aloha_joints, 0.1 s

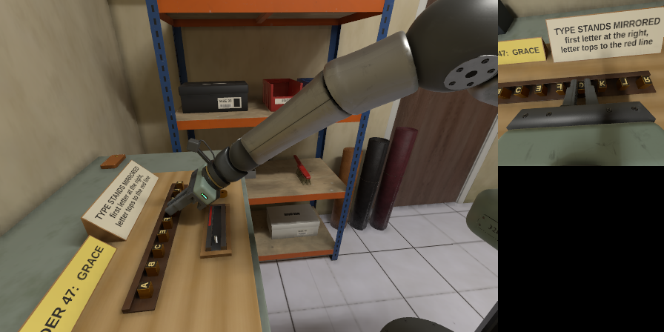R joints -7 67 -41 81 -50 -39 -110, 799 -190 48, 82 0 -58, 0 -100 0, 13. Torso joints 532. Camera 653 271 376, -8 -89 -44, -99 10 -2
[-0.114, 1.174, -0.717, 1.409, -0.871, -0.684, -1.924, 0.12, 0.532]

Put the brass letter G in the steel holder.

[-0.114, 1.171, -0.717, 1.410, -0.876, -0.683, -1.920, 0.09, 0.532]
